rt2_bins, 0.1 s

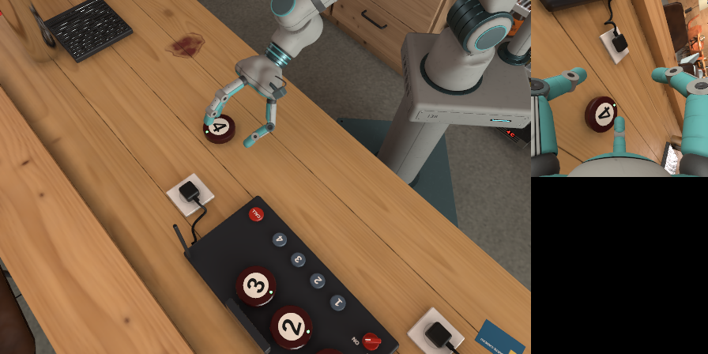R 310 -597 95, 59 -57 -57, -39 -82 41, 115, tips 0 -68 179, 58 33 179, -58 34 179. Camera 896 -460 926, -48 -3 -88, -8 100 0

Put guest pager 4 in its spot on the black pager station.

0 118 124 126 128 128 125 96 128 128 128 128 128 128 128 128 128
